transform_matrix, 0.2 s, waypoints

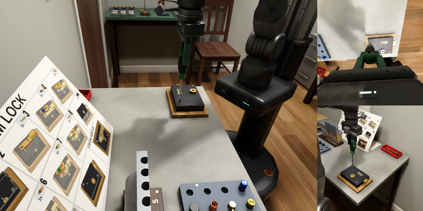R 493 -26 221, 0 0 -100, -50 -87 0, 31. Base. Camera 942 434 489, -50 -65 -58, -81 59 3
matrix: 0.868 -0.497 0.003 0.493 -0.497 -0.868 -0.002 -0.026 0.004 0.000 -1.000 0.221; gripper: 0.031
base: 0.000 0.000 0.000

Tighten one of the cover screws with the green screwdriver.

matrix: 0.867 -0.498 0.001 0.493 -0.498 -0.867 0.002 -0.025 0.001 -0.002 -1.000 0.218; gripper: 0.022
